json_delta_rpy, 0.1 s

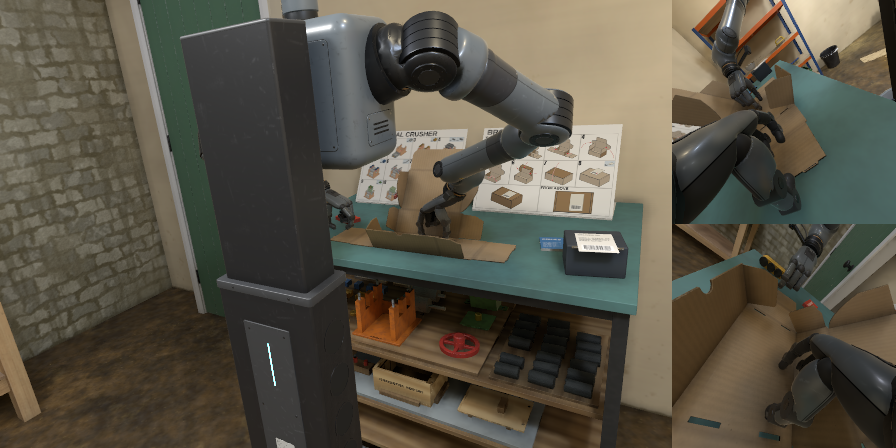R 528 -45 19, 1 0 -100, 26 97 0, 36, tips 17 10 124, 27 81 125, 6 44 67, -13 41 59. L 487 252 24, -1 -13 -99, 2 99 -13, 29, tips 17 -16 108, 27 -78 108, 6 -44 75, -13 -40 67. Base. Camera -665 -506 482, 79 53 -30, 53 -84 -10

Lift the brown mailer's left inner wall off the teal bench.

{"right": {"grip": 0.22}, "left": {"position": {"x": -1.0, "y": -0.1, "z": -0.9}}}
